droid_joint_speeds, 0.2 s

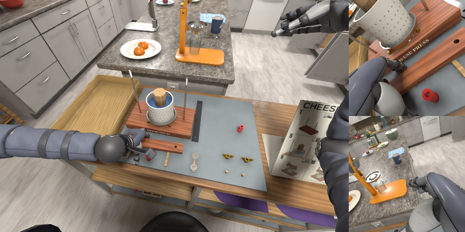R joints 55 33 1 112 47 -99 73, 587 -272 439, 44 69 -58, 85 -53 0, 96, tips 15 -12 123, 21 106 124, 4 106 125, -13 107 122, -28 104 102. L joints 70 53 -105 135 21 -73 88, 405 144 47, 0 0 -100, -99 16 0, 96, tips 15 12 123, 23 -107 124, 6 -107 125, -10 -40 67, -22 -39 60. Torso joints 693. Base. Head 2 51. Camera 127 3 599, 63 2 -77, 4 -100 0

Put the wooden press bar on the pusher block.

[0.00, 0.00, 0.00, 0.00, 0.00, 0.00, 0.00, 0.00, 0.000, 0.000, 0.000, 0.000, 0.000, 0.000, 0.000, 0.000, 0.000, 0.000, 0.000, 0.000, 0.000, 0.000, 0.000, 0.02, 0.01, 0.01, 0.00, 0.03, 0.00, -0.02, 0.00, 0.000, 0.000, 0.000, 0.005, 0.003, 0.003, 0.000, 0.000, 0.000, 0.000, 0.000, 0.000, 0.000, 0.000, 0.000, 0.000, 0.000, 0.000, 0.00, 0.00, 0.00]
